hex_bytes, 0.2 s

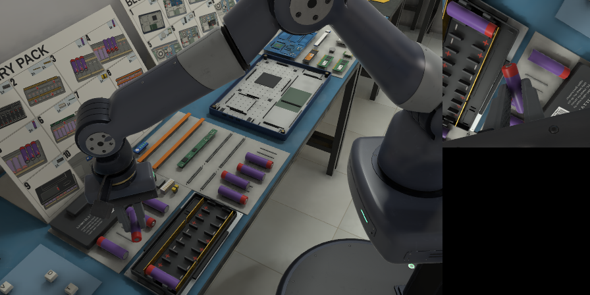R -165 622 479, 7 100 -1, -97 7 -24, 17. Camera 687, -1 68 74, 100 1 0

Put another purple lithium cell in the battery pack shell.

86C7A87F6829865B75FFF
